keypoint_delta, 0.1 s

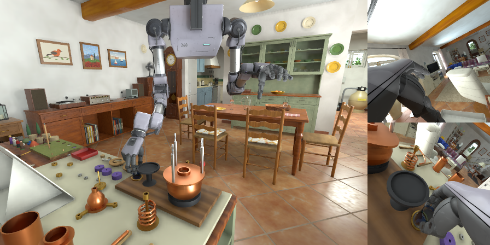R -214 390 718, 1 100 -1, -28 -1 -96, 33, tips 15 23 124, 23 70 125, 5 71 125, -12 43 55, -28 40 51. L 311 41 679, -27 71 -65, -11 65 75, 96, tips 15 12 123, 26 -105 124, 5 -106 125, -16 -106 122, -40 -102 103. Base. Camera 467, 0 25 97, 100 1 0

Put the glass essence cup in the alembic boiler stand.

R500504500496500486504500514t501513497i500494499m500494498r500500500l500499501 L500500500 B500500500
